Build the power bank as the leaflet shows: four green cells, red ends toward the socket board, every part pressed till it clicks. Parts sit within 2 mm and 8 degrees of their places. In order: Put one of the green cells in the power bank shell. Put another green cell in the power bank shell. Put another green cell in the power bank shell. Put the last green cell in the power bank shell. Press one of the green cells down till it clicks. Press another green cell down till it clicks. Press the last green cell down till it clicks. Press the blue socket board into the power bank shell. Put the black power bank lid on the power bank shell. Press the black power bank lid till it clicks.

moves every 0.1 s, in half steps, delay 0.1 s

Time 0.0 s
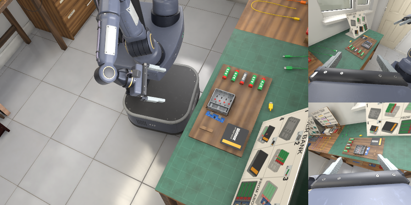C559 R475747411581558510493526404110e435683477 L550743527506542409400497491110e480688608

hold
B498496494
B494485479
R496500499 B489473461
L495498493 B485464449
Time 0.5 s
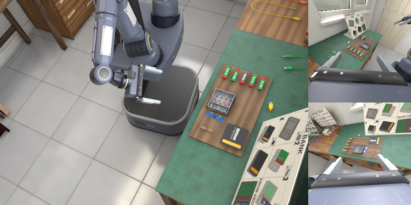C559 R468747408581558506489526404110e432683475 L548743520503541409400496495110e481688606

B485464450
B488470458
B493484476
hold
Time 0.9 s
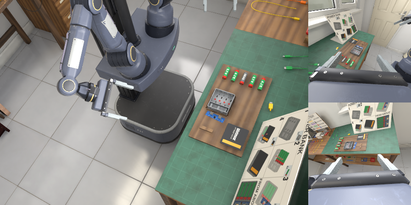C559 R440747393582557496477527406110e414683466 L534742494491542410400497508110e480688589

hold
hold
hold
hold
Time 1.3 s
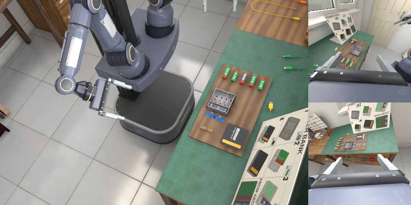C559 R440747394582558495476526406110e412683466 L534743494490542410400496509110e480688587

hold
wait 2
R502502500
R509506494498498500500
R520514488
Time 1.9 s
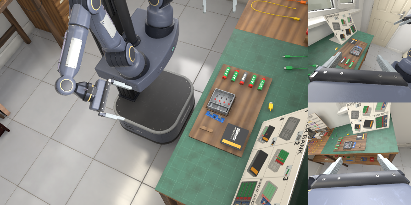C559 R441748393582558495477526406110e412683465 L534743494490542410400496509110e480688587

R529520482496498501500
R541528478494496501500
R554534475492494502500
R566540473490494502500
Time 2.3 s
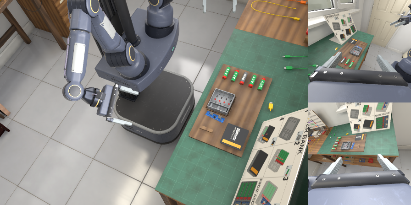C559 R449753389581558496479522405110e410684460 L534743494490542410400497509110e480688587

R577546475490494502500
R588552479488492502500
R599556487488492502500
R609560495486492503500
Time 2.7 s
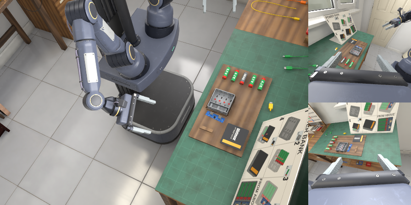C559 R464763384581559496484515402110e409685453 L534743494491542410400497509110e480688587

R616560508487490505500
R620560521487490507500
R621560535485490507500
R623560554485490507500
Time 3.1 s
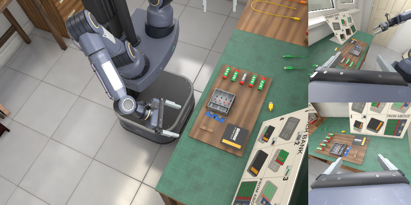C559 R489776386579562497491506401110e411689441 L534743494491542410400497509110e480688587

R619558566487492509500
R615554577490494510500
R608548583492498510500
R598540587496506509500
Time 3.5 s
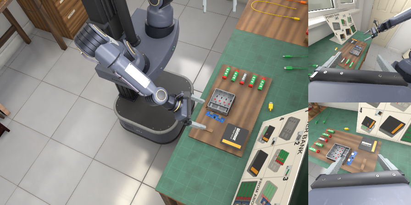C559 R517789402574567495496497400110e421695425 L534743494491542410400496509110e480688587

R586530587501512506500
R579522591505516505500e566532463
R569520594505520505500e576532473
R558514599505520503500e578530483
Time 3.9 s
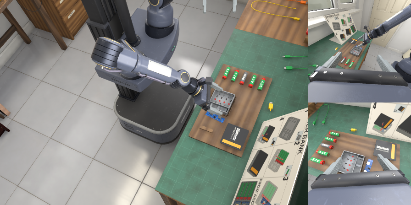C559 R533795418570570490488498401110e431700419 L534743494491542410400497509110e480688587

R544510599505520503500e577532487
R532504594503520504500e575530496
R522504593502518502500e574530502
R511502589502518502500e571528509
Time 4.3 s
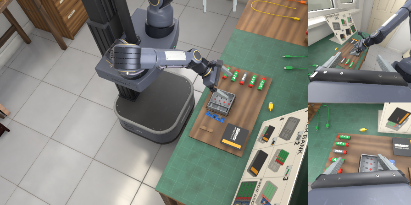C559 R542797438566573482473501404110e447707416 L534743494491542410400496509110e480688587

R504498581500516500500e565526512
R497498578500514500500e562526516
R493498569500512500500e554524518
R489496559500512500500e548520517
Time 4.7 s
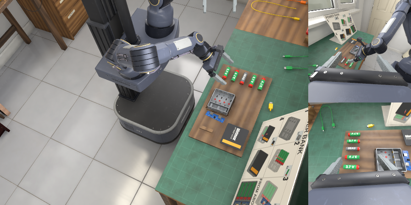C559 R542797457563573474462501408110e464713420 L535743494490542410400496509110e480688587

R487494547498510500500e542518516
R488494541498508500500e536516515
R490496533500506500500e527512515
R490496524500504500500e521510512
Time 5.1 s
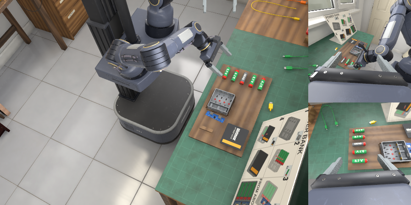C559 R540796466561573470456500410110e472716423 L535743494490542410400496509110e480688587

R493496516e512506508
R495498507500502500500e507504505
Re502502502
hold
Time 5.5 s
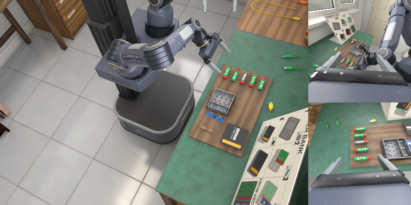C559 R540796468561573469454500411110e473717424 L534743494490542410400496509110e480688587

hold
R498498500
hold
R496498501
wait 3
R506506491498500498470
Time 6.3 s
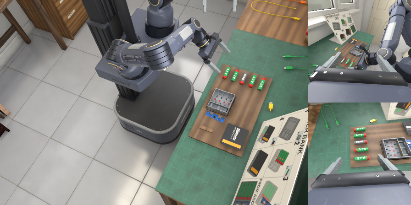C559 R539796468561573469454500411110e473717424 L534743494490542410400496509110e480688587

R515514481
R518528478
R515536483
R508536490
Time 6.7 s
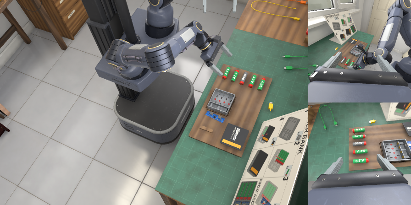C559 R542800465561572468454500411092e475721423 L535743494490542410400496509110e480688587

R503530495500498498500
R500524498
R498522500
R498518500
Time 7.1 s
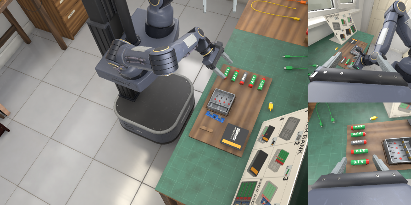C559 R544806464562572469455500411080e477724422 L535743494490542410400496509110e480688587

R498514500
R498508500
R498506500500500500460
R498502500500500500460
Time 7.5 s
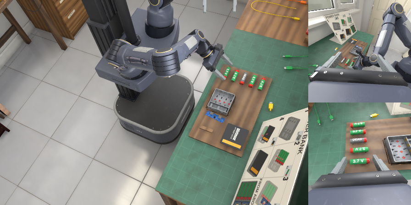C559 R544810464562572469455500411080e479726422 L534743494490542410400496509110e480688587

R498502500500500500460
R498500500
R498500500500500500460
R498500500500500500490
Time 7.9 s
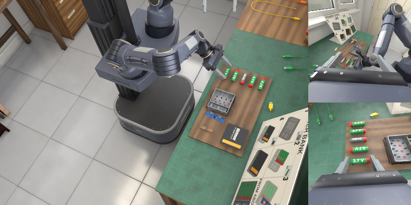C559 R543810464562572468455500411064e479726422 L534743494490542410400496509110e480688587

R498500500500500500490
R498500500500500500490
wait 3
R497480494
R495462485e471478485
R490448459e446468472
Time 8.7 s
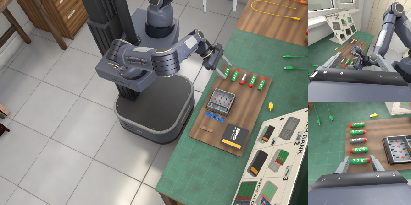C559 R543808463562572469455500411064e479725422 L535743494490542410400496509110e480688587

R485450432
R481460412500500498500
R478476409
R478490407
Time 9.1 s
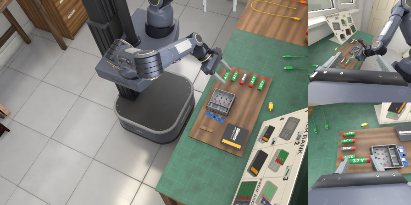C559 R540799448562572469455500411064e464718415 L534743494490542410400496509110e480688587

R478498407500502498500
R481506422
R488512447498500498500e470508479
R493508475
